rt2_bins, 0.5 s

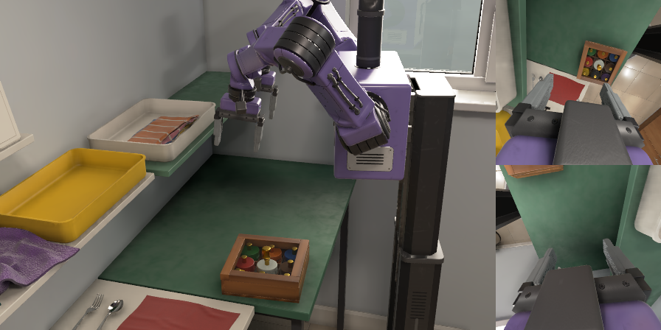R 363 -138 1155, 12 -4 -99, 99 -6 13, 92. L 376 110 1156, 13 -4 -99, -99 6 -14, 92. Base. Camera 145 1461 1709, 14 -90 -41, -99 -13 -3

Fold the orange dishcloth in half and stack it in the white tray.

0 125 123 122 132 132 131 6 124 128 122 131 132 131 6 128 128 128
